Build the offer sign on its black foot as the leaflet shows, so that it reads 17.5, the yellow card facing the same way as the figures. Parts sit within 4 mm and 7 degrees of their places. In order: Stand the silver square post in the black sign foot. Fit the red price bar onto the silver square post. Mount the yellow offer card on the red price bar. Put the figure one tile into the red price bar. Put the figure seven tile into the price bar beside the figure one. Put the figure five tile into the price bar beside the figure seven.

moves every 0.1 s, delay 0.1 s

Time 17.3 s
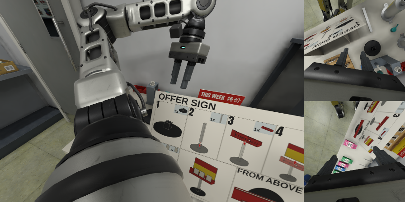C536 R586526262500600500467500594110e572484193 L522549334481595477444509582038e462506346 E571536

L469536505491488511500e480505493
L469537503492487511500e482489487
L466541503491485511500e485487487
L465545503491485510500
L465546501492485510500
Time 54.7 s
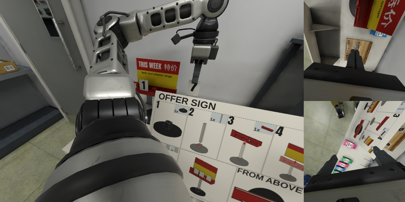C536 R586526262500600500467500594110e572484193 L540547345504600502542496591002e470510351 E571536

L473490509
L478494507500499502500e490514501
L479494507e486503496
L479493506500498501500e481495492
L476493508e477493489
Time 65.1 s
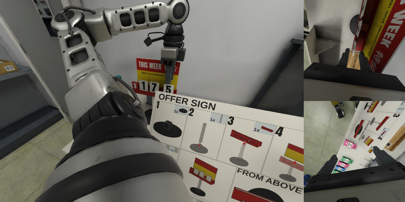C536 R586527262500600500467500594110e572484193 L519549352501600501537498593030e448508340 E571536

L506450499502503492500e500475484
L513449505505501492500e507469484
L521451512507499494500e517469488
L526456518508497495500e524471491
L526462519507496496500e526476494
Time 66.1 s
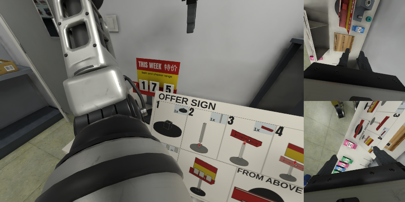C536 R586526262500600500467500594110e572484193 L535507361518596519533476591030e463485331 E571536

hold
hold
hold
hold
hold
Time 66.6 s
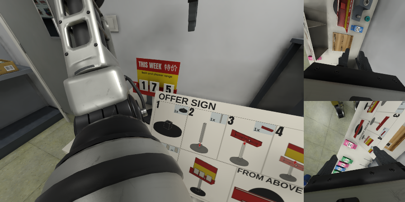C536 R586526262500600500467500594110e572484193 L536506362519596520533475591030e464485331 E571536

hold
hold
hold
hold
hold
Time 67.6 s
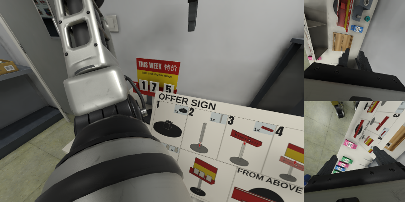C536 R586526262500600500467500594110e572484193 L536506362519596520533475591030e464485331 E571536

hold
hold
hold
hold
hold
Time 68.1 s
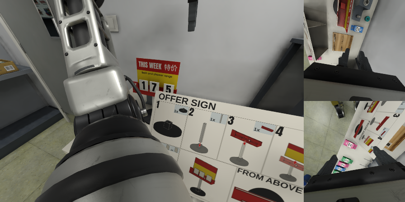C536 R586526262500600500467500594110e572484193 L536506362519596520533475591030e464485331 E571536

hold
hold
hold
hold
hold
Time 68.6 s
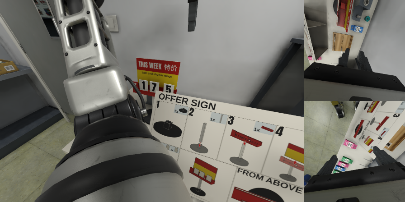C536 R586526262500600500467500594110e572484193 L536506362519596520533475591030e464485331 E571536

done
